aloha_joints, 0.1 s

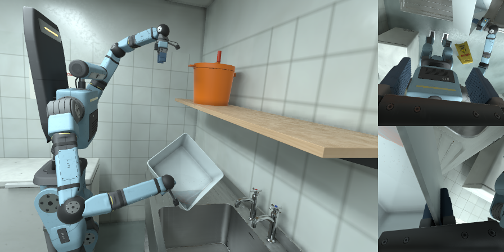R joints 12 36 -20 99 90 -69 70, 539 -250 1078, 13 83 -53, -78 -24 -58, 4. L joints 155 6 -124 66 -25 103 -133, 511 39 1777, 0 0 -100, 0 -100 0, 94. Torso joints 554. Camera 337 -1366 1620, 26 95 -17, 97 -25 8
[2.700, 0.111, -2.160, 1.153, -0.434, 1.795, -2.325, 1.00, 0.207, 0.635, -0.347, 1.729, 1.565, -1.198, 1.227, 0.04, 0.554]

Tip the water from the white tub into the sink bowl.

[2.703, 0.114, -2.160, 1.159, -0.434, 1.793, -2.323, 1.00, 0.170, 0.622, -0.303, 1.715, 1.630, -1.178, 1.146, 0.00, 0.554]
